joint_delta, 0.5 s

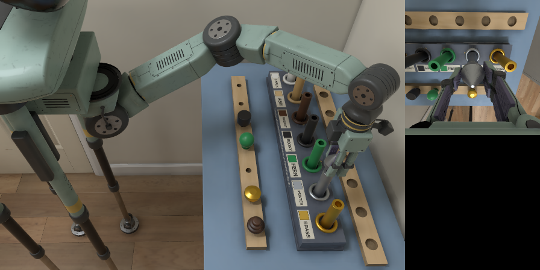R joints -22 114 89 68 67 100 -49, 800 -155 196, 0 0 -100, 0 -100 0, 41. Torso joints 618. Base. Camera 475 -631 901, 1 62 -78, 100 -1 0

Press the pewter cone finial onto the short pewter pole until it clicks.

R494491505516505487494490 B500500500
